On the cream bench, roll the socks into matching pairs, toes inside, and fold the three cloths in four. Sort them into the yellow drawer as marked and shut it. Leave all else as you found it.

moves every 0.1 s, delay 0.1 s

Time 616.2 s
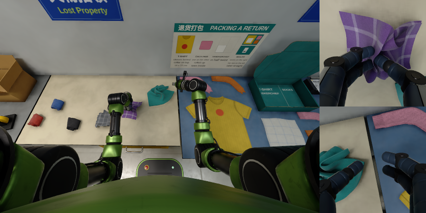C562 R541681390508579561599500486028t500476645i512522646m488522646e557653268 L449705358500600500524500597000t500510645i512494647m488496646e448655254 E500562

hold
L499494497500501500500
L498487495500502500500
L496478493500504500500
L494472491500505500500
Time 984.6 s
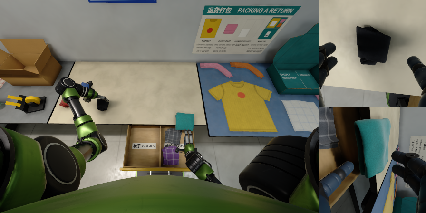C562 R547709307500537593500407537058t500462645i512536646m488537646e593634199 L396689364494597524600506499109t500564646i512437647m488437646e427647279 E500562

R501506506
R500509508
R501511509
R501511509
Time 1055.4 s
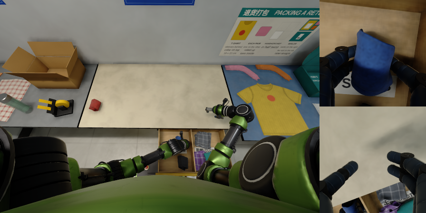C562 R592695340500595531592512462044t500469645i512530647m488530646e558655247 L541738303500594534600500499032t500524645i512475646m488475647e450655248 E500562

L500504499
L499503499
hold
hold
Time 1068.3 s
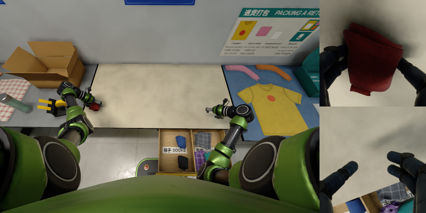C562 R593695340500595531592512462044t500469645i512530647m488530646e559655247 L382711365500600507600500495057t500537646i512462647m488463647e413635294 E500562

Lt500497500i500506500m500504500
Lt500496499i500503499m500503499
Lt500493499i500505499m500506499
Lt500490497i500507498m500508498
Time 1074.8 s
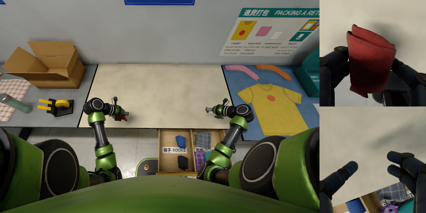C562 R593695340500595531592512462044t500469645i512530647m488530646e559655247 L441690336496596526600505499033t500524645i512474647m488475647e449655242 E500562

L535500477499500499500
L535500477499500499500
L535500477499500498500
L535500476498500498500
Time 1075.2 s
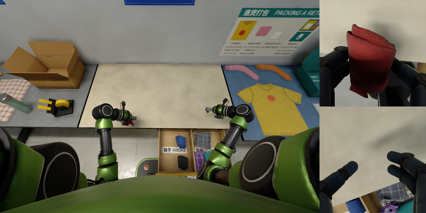C562 R593695340500595531592512462044t500469645i512530647m488530646e559655247 L453690328496597525600504499033t500524645i512474647m488475647e450654232 E500562

L535500477
L535500477
L535500477499499499500
L535500476
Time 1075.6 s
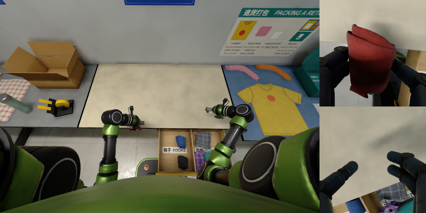C562 R593695340500595531592512462044t500469645i512530647m488530646e559655247 L466691320497597523600504499033t500524645i512474647m488475647e447652224 E500562

L535500477
L535500477499500499500
L535500477
L535501476498500498500
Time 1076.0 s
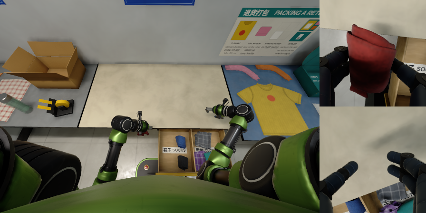C562 R593695341500595531592512462044t500469645i512530647m488530646e559655247 L478691312497598522600503500033t500524645i512474647m488475647e440651218 E500562

L534503476
L533507476497500498500
L532510476496500499500
L531513476495500499500
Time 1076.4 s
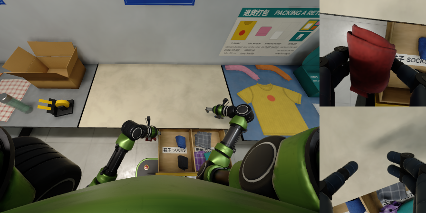C562 R593695341500595531592512462044t500469645i512530647m488530646e559655247 L491692304498598519600502500033t500524645i512474647m488475647e432650219 E500562

L531514476494500499500
L531515476494500498500
L531515476494500498500
L530516476494500499500
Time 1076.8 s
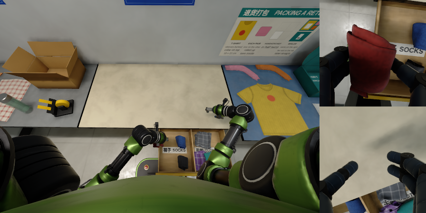C562 R593695341500595531592512462044t500469645i512530647m488530646e559655247 L502698296499599513600501500033t500524645i512474647m488475647e428650224 E500562

L529517477494500499500
L525523480
L520530484497500499500
L513535489
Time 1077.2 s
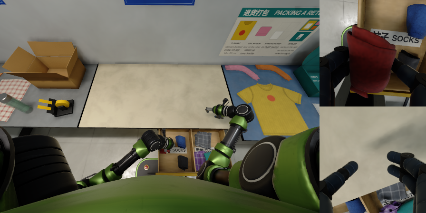C562 R592695340500595531592512462044t500469645i512530647m488530646e558655247 L512705288499600507600501500033t500524645i512474647m488475647e427651230 E500562

L508537493
L504533496
L502526497
L501515498
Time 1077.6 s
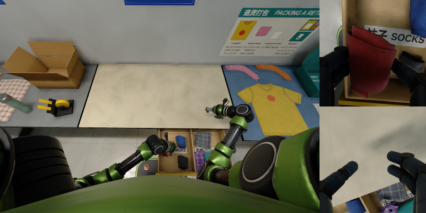C562 R592695340500595531592512462044t500469645i512530647m488530646e558655247 L515717286499600505600501500033t500524645i512474647m488475647e427652233 E500562

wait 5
L499500499
hold
hold
hold
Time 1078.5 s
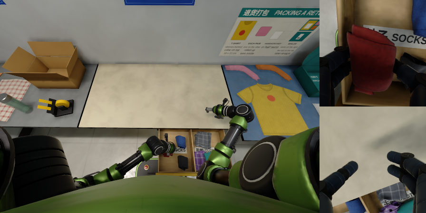C562 R592695341500595531592512462044t500469645i512530647m488530646e558655247 L515720285500600505600500500033t500524645i512474647m488475647e427652233 E500562

L499504500
L499509500
L500513501
L502513501
L506512501
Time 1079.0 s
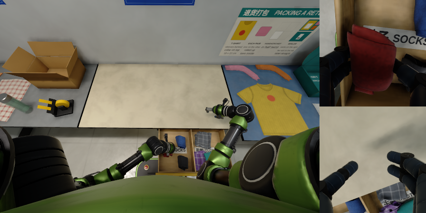C562 R592695341500595531592512462044t500469645i512530647m488530646e559655247 L515723286500600505600500500033t500524645i512474647m488475646e428652233 E500562

L510510501
L512510500
L513510500
L513510500
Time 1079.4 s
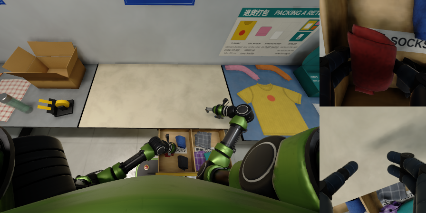C562 R592695341500595531592512462044t500469645i512530647m488530646e559655247 L518727286500600505600500500033t500524645i512474647m488475646e430653236 E500562

L512510501
L512511501
L511511501
L509512500
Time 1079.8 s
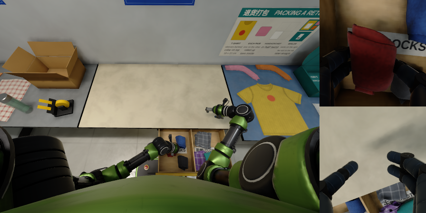C562 R592695340500595531592512462044t500469645i512530647m488530646e558655247 L522731287500600505600500500033t500524645i512474647m488475646e434654239 E500562

L507512500
L506512499
L505512499
L504511499
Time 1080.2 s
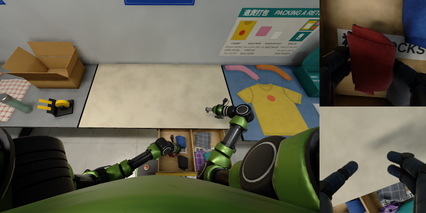C562 R592695340500595531592512462044t500469645i512530647m488530646e558655247 L525735287500600505600500500033t500524645i512474647m488475646e437655241 E500562

L503510499
L502509499
L501507499
L499505499
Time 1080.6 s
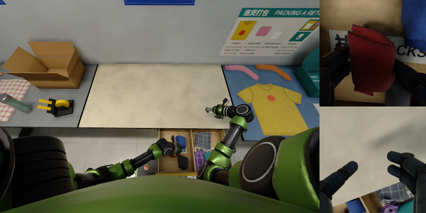C562 R592695340500595531592512462044t500469645i512530647m488530646e558655247 L526739287500600505600500500033t500524645i512474647m488475646e439655242 E500562

L499504499
hold
hold
hold
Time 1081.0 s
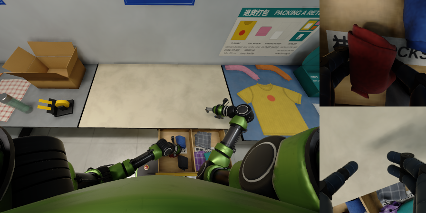C562 R592695340500595531592512462044t500469645i512530647m488530646e558655247 L526741287500600505600500500033t500524645i512474647m488475646e439655242 E500562

hold
L499499500
Lt500507501i500493501m500493501
L499498499t500521501i500481501m500480501
L499498499t500529500i500473500m500472500
L499498499t500525499i500477499m500476499
L499498499m500486499
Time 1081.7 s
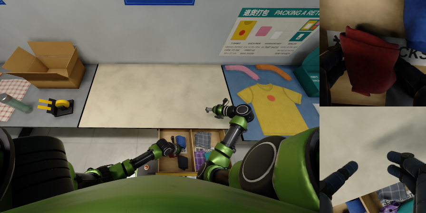C562 R592695340500595531592512462044t500469645i512530647m488530646e558655247 L526740287500600505600500500065t500541647i512459648m488460648e439655242 E500562

L499498499
L499498499t500502500
L499498499
hold
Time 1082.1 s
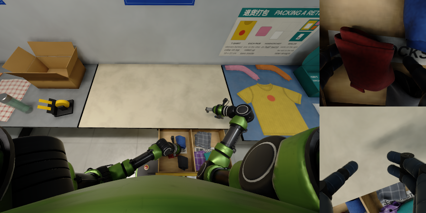C562 R592695340500595531592512462044t500469645i512530647m488530646e558655247 L526740287500600505600500500092t500556645i512446647m488446647e439655242 E500562

hold
L499499500
L498500500
L498500499
L498500499
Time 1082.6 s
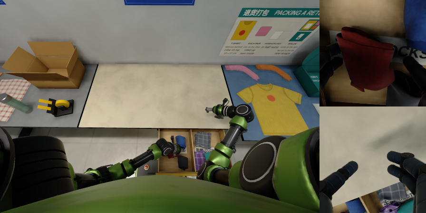C562 R592695340500595531592512462044t500469645i512530647m488530646e558655247 L526740287500600505600500500093t500556646i512446646m488446647e439655242 E500562

hold
L498499499
hold
hold
hold
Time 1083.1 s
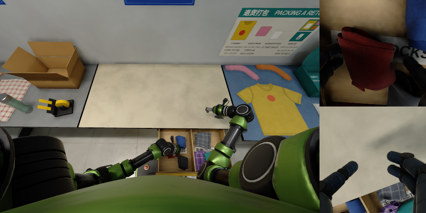C562 R592695340500595531592512462044t500469645i512530647m488530646e558655247 L525740287500600505600500500093t500556646i512446646m488446647e438655242 E500562

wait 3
L499497499
L499494499
L499489500
L499486500
L500482500
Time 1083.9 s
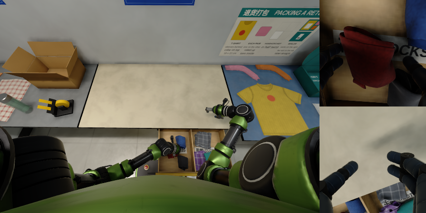C562 R592695340500595531592512462044t500469645i512530647m488530646e558655247 L525738287500600505600500500093t500556646i512446646m488446647e438655241 E500562

L500480499
L500478499501500500500
L500476498503500500500
L499474497505500500500
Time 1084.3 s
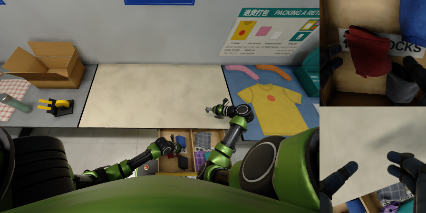C562 R592695340500595531592512462044t500469645i512530647m488530646e558655247 L525731287500600506600500500093t500556646i512446646m488446647e436654240 E500562

L498472496507500500500
L498472495509500500500
L497472493509500500500
L497473491509500500500
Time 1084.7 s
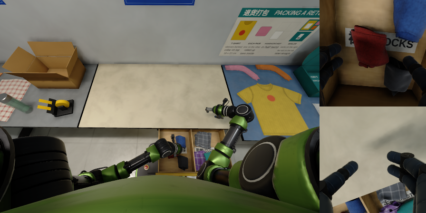C562 R592695340500595531592512462044t500469645i512530647m488530646e558655247 L525722286500599513600500500093t500556646i512446646m488446647e432654239 E500562

L498475489509500500500
L498480489508500500500
L499485490507500500500
L499491493
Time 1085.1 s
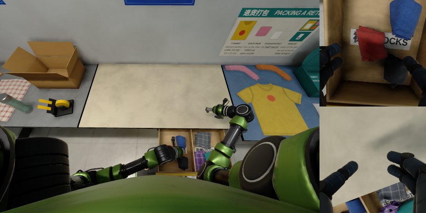C562 R592695341500595531592512462044t500469645i512530647m488530646e559655247 L524713283500597524600500500093t500556646i512446646m488446647e426653239 E500562

hold
hold
hold
L500499496500504501500t500496500i500505500m500503500
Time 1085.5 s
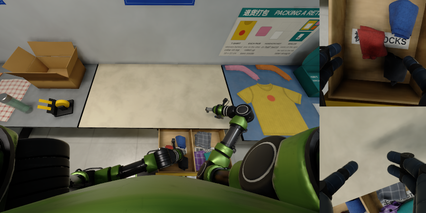C562 R592695341500595531592512462044t500469645i512530647m488530646e559655247 L524711282500596527600500500093t500556646i512446646m488446647e424652240 E500562

L501499492500508502500t500488500i500512500m500511500
L501498486500514503500t500488500i500512500m500511500
L502498482500517504500t500488500i500512500m500511500
L502497479500520505500t500488500i500512500m500511500
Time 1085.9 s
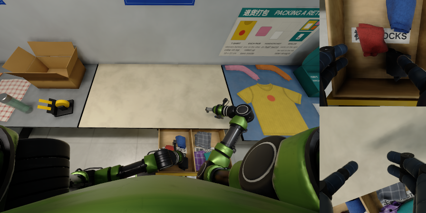C562 R592695341500595531592512462044t500469645i512530647m488530646e558655247 L524710279500596528599503489073t500546646i512456646m488455647e424652240 E500562

L503497478499521506500t500488500i500512500m500512500
L503496479499521506500t500488500i500512500m500512500
L503496479499521506500t500488500i500512500m500512500
L503496479499521505500t500488500i500512500m500513500
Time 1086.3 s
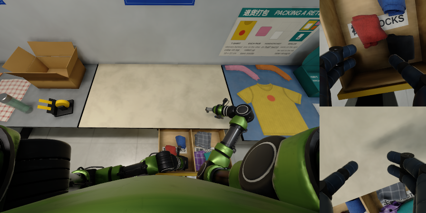C562 R592695341500595531592512462044t500469645i512530647m488530646e558655247 L525709271501596527593510464046t500532646i512469647m488468647e425652241 E500562

L503497479499520505500t500488500i500512500m500513500
L503497478499520506500t500489500i500511500m500512500
L503497478499520506500t500492497i500506498m500507498
L503497479499521506500t500497500i500503500m500504500
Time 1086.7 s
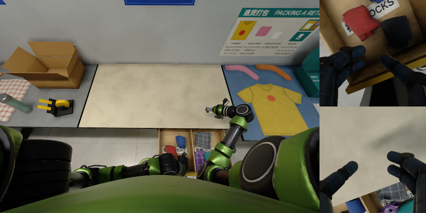C562 R592695341500595531592512462044t500469645i512530647m488530646e559655247 L527708264501596527580515443019t500518646i512482647m488482647e427653243 E500562

L502498479499521506500t500494498i500505499m500505498
L502499478500521506500t500485495i500511497m500512496
L503500477500521505500t500499500i500501500m500502500
L503502476499520505500t500493497i500506498m500507498
